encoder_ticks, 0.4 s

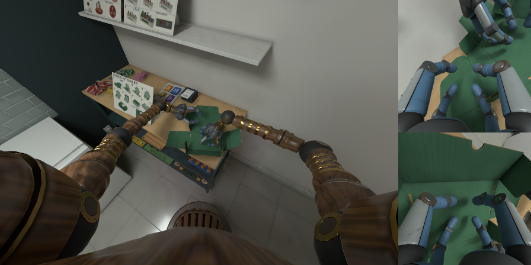R joints 41 58 -101 97 69 -64 11, 618 2 32, -1 41 -91, 69 67 29, 59, tips 0 -39 178, 39 0 179, 0 40 179, -40 0 179. L joints 34 52 -77 47 126 -70 -11, 789 79 81, 0 -93 -37, -100 0 0, 60, tips 0 40 179, 39 0 179, 0 -39 179, -40 0 179. Torso joints 504. Base. Head 5 55. Camera 107 7 858, 57 5 -82, 9 -100 0
2514,2703,896,3152,2837,1324,2168,59,0,-39,178,39,0,179,0,40,179,-40,0,179,2430,2639,1171,2582,3476,1248,1920,60,0,40,179,39,0,179,0,-39,179,-40,0,179,504,0,0,2048,2104,2673

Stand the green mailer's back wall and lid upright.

2516,2693,891,3137,2845,1334,2148,72,0,-52,183,39,0,179,0,39,179,-56,-3,184,2498,2628,1147,2702,3440,1266,1970,60,0,40,179,40,0,179,0,-40,179,-39,1,179,503,0,0,2048,2104,2673
